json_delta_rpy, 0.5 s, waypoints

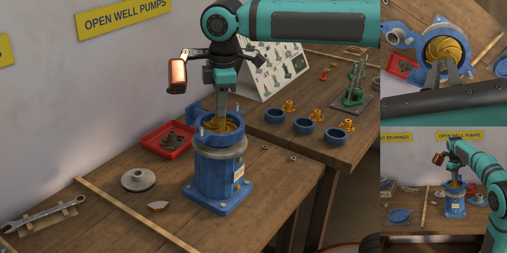R 524 -48 1007, 0 0 -100, -39 92 0, 16. Camera 348 779 1480, 25 -81 -53, -96 -29 -1

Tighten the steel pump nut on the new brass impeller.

{"arm": {"position": {"x": -0.3, "y": 0.4, "z": 0.0}, "rotation": {"roll": 0.0, "pitch": 0.0, "yaw": -69.9}, "grip": 0.00}}
